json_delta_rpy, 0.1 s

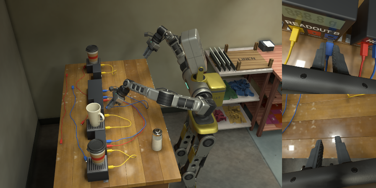R 344 -299 1299, 57 10 -82, 17 -98 0, 26. L 631 38 1144, 64 1 -77, 1 -100 0, 15. Base. Camera 633 1548 2411, -11 -78 -61, -99 14 0

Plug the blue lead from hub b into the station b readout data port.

{"left": {"position": {"x": 3.2, "y": 0.0, "z": -0.4}, "grip": 0.00}}
